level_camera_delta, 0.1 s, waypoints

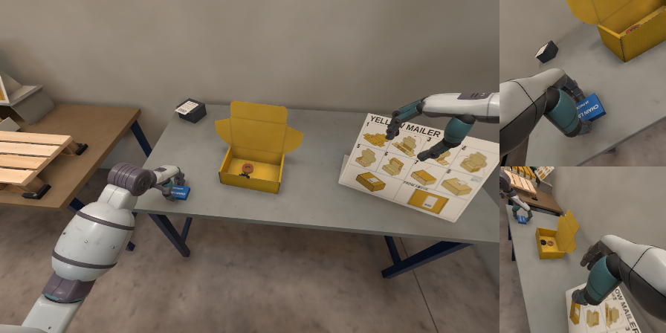R 404 341 372, -9 99 10, -59 -14 80, 64, tips 21 16 153, 30 100 155, 6 100 154. L -300 674 452, 1 100 0, -16 0 -99, 49, tips 21 -23 153, 29 -93 154, 5 -93 154. Base. Head 3 49. Camera 1497, 0 76 65, 100 0 0

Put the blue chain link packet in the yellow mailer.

R500500500500499500501t500500500i500500499m500500500 L500480500500500500486t502476495i500515497m500509498 B500500500 E499500
